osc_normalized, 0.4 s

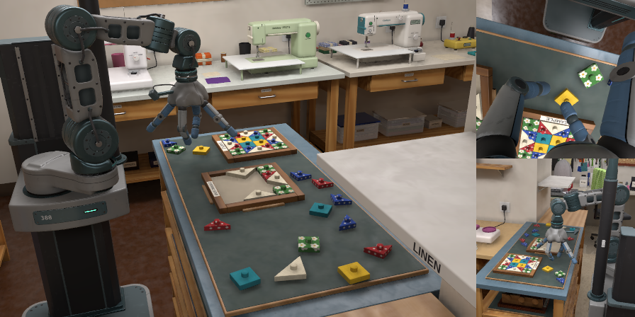R 89 388 78, 1 0 -100, -85 52 -1, 31, tips 0 -25 158, 124 0 138, 0 25 158, -124 0 138. Base. Camera 1373 183 547, -89 23 -39, 27 96 -4

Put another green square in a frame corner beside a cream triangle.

[-0.330, -0.181, -0.055, 0.012, 0.004, -0.257, 0.61, 0.000, 0.000, 0.000, 0.000, 0.000, 0.000, 0.000, 0.000, 0.000, 0.000, 0.000, 0.000, 0.000, 0.000, 0.000]
